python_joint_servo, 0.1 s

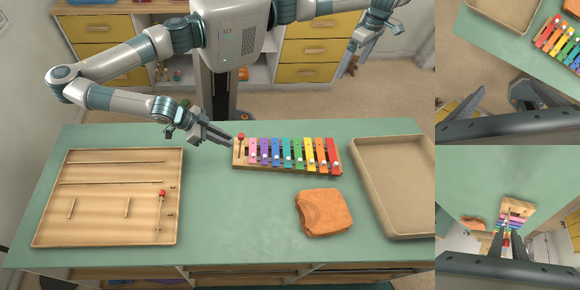R joints 96 78 -97 132 -73 41 157, 492 -217 931, 28 70 -65, -93 36 -1, 20. L joints 110 65 -81 127 -67 106 -100, 431 332 1026, 0 0 -100, 24 -97 0, 128. Torso joints 589. Base. Camera 960 -454 1658, -53 22 -82, 40 92 -1
right.servo_j([1.672, 1.357, -1.698, 2.299, -1.282, 0.713, 2.742])
right.gripper.move(0.020)
left.servo_j([1.917, 1.128, -1.416, 2.208, -1.168, 1.845, -1.751])
left.gripper.move(0.128)
torso.move(0.589)
base.move(0.000, 0.000, 0.000)

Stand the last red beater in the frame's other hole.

right.servo_j([1.688, 1.387, -1.673, 2.275, -1.198, 0.782, 2.653])
left.servo_j([1.918, 1.128, -1.416, 2.209, -1.167, 1.845, -1.750])
